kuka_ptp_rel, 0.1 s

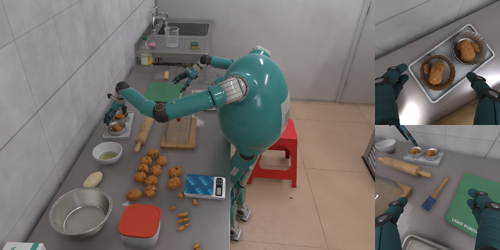R joints 34 51 -26 123 56 -59 98, 478 -113 152, 53 58 -62, 73 -68 -1, 120, tips 0 -69 146, 12 68 147, -12 68 147. L joints 64 49 -41 66 -117 73 -78, 658 314 108, 40 -7 -91, -18 -98 0, 116, tips 0 67 145, 12 -66 146, -12 -66 147. Torso joints 485. Base. Camera -383 1474 1078, 37 -74 -56, -90 -45 -1

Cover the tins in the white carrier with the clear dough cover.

R: PTP_REL {A1 -0.05, A2 0.00, A3 0.00, A4 0.00, A5 -0.01, A6 0.03, A7 -0.02}
R: GRIP(119.0)
L: GRIP(116.2)
